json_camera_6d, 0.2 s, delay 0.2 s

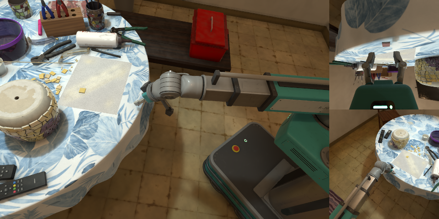R -94 -43 822, -57 17 80, -52 68 -51, 42. Camera 707, 11 -54 -83
{"arm": {"position": [-0.094, -0.043, 0.822], "rotation": [0.635, 0.710, 0.306, -0.520, 0.685, -0.511], "gripper": 0.042}}

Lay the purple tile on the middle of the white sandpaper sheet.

{"arm": {"position": [-0.093, -0.039, 0.828], "rotation": [0.632, 0.710, 0.309, -0.520, 0.685, -0.511], "gripper": 0.042}}
